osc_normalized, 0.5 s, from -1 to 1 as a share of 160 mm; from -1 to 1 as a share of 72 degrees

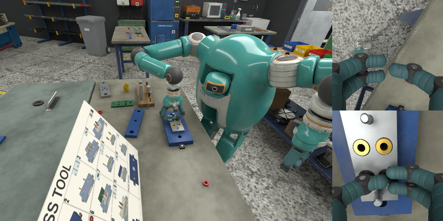R 340 -52 37, 0 0 -100, 90 -44 0, 0, tips 0 -8 127, 12 6 128, -12 7 128. L 312 419 176, -1 -1 -100, 100 0 -1, 3, tips 0 11 129, 12 -10 131, -12 -10 131. Base. Camera 765 452 553, -50 -65 -57, -81 59 3

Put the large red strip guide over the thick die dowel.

[0.149, -0.180, 0.223, 0.000, 0.000, 0.000, 0.45, 0.000, -0.124, 0.021, 0.000, 0.121, 0.012, 0.000, 0.116, 0.013, 0.000, 0.000, 0.000, 0.000, 0.000, 0.000, 0.94, 0.000, 0.000, 0.000, 0.000, 0.000, 0.000, 0.000, 0.000, 0.000, 0.000, 0.000, 0.000]
